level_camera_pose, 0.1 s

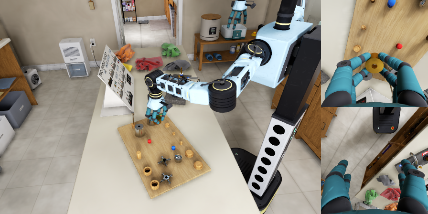R 451 398 1335, 0 100 0, -70 0 -71, 112, tips 19 -66 131, 19 66 131, -19 66 131, -19 -66 131. L -41 672 791, 0 100 0, -66 0 -75, 16, tips 19 16 130, 19 -16 131, -19 -17 131, -19 17 131. Base. Camera 767, -2 61 80, 100 4 0
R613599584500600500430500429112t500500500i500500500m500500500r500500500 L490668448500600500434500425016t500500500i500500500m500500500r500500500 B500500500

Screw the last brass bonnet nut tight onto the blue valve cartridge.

R613600584 L494659461500600500433500425000t499489496i500519491m500519492r500481492
